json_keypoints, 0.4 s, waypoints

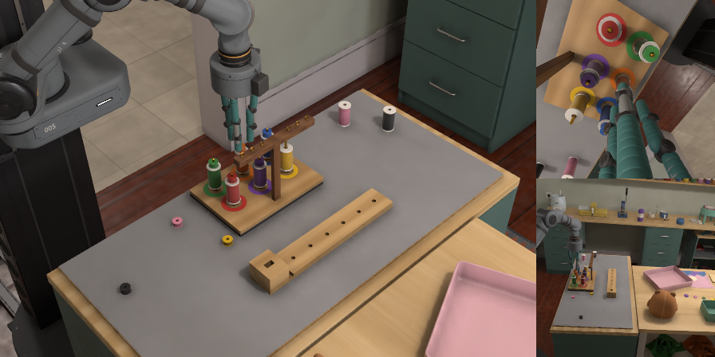R 395 281 128, 0 0 -100, -34 -94 0, 29. Camera 1376 -485 1136, -56 48 -67, 66 75 -2
{"arm": {"points": [394.9, 280.4, 248.3, 403.5, 303.8, 128.3, 386.8, 257.4, 128.2]}}

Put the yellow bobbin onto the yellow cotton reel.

{"arm": {"points": [424.7, 255.9, 301.9, 423.6, 286.8, 182.5, 397.7, 236.8, 183.1]}}
